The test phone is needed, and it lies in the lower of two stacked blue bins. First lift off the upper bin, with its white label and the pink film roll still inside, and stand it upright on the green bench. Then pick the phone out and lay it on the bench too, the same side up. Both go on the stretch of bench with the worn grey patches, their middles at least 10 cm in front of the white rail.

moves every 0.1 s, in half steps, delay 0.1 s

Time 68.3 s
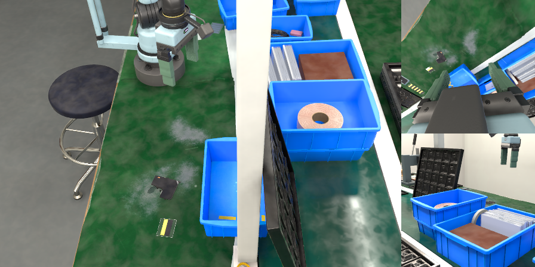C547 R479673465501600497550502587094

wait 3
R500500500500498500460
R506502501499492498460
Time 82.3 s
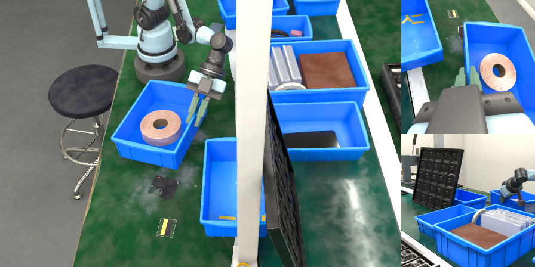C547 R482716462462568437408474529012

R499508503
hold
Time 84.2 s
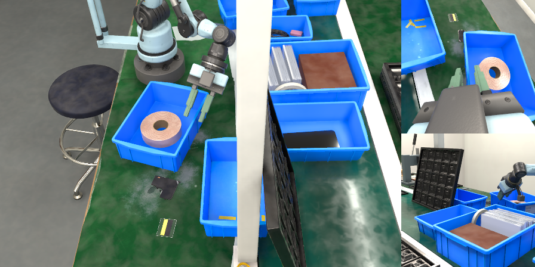C547 R483708462462568438408474529030

R550466488484506443500
R558482490488510438500
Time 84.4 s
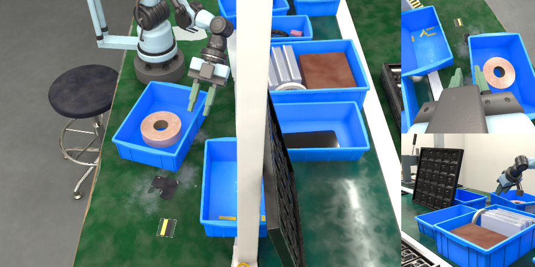C547 R487704461472570435405491531030

R563494490495512438500
R562500492500512438500
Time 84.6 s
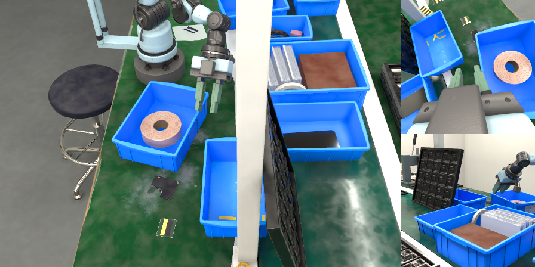C547 R493702460484573433407511535030

R562502492505514439500
R562504492511516440500
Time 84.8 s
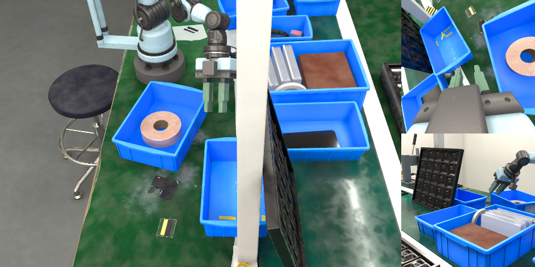C547 R499702460496575434413530538030

R565502493517518443500
R564502496520518443500
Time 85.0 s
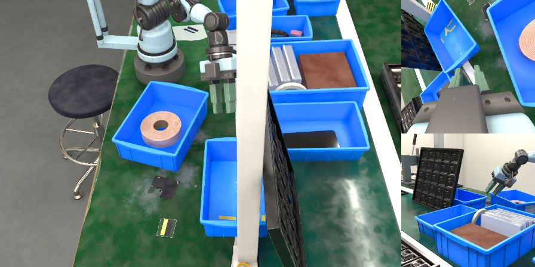C547 R505703459508577437422544545030

R563502497525518447500
R563502497529520450500
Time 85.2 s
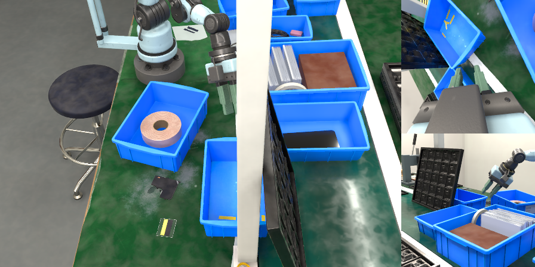C547 R511703459518579442435554553030

R563502497535520451500
R560502496538522456500
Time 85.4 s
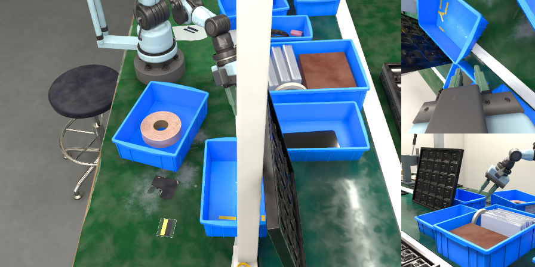C547 R517703458528581448448558563030

R560502496540522459500
R561502498545524463500
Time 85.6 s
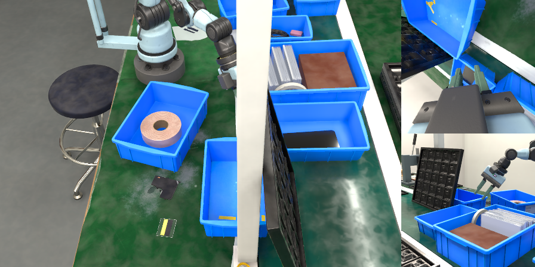C547 R523703458536582457461556573030

R558504500547524466500
R556502501551524471500
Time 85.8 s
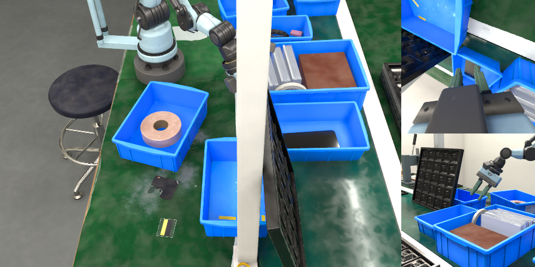C547 R529704458543583466474548584030

R553502501551524476500
R553502501552524480500
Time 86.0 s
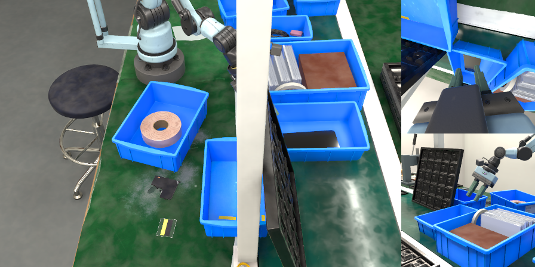C547 R534704458549584476485535593030

R546502501546522486500
R537502502541518492500
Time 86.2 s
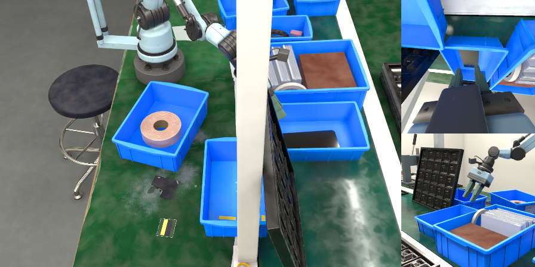C547 R539704458553584487495519598030

R524502501530514495500
R517502501519510497500
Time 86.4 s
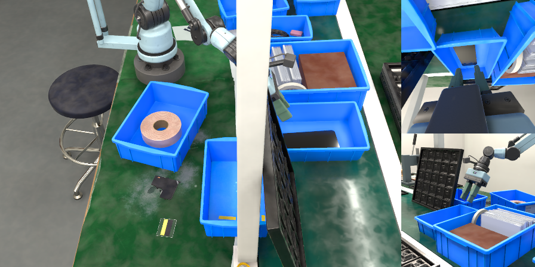C547 R543704458554584494500506600030

R507500500509504499500
R503500501
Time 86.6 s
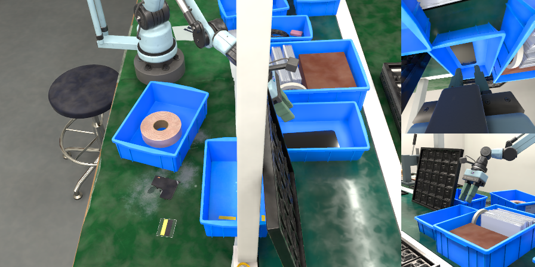C547 R544704458555584497504501600030

hold
hold
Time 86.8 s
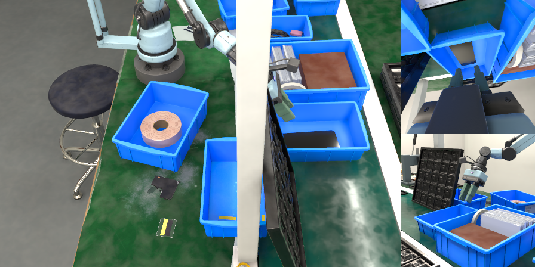C547 R544704458554584498504500600030

hold
hold
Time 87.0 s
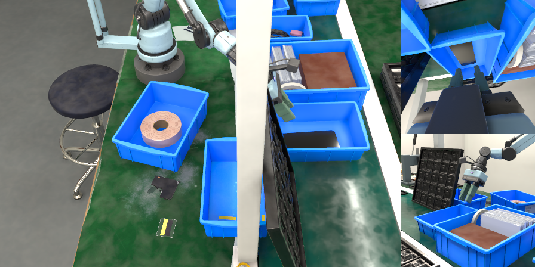C547 R544704458554584498503500600030

hold
hold
R509508499500500500540
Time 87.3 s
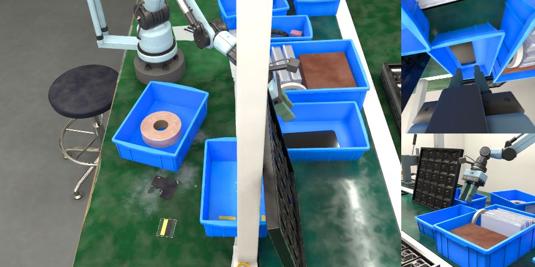C547 R544704458554584498503500600030

R518518498500498500540
R533536495501496497540
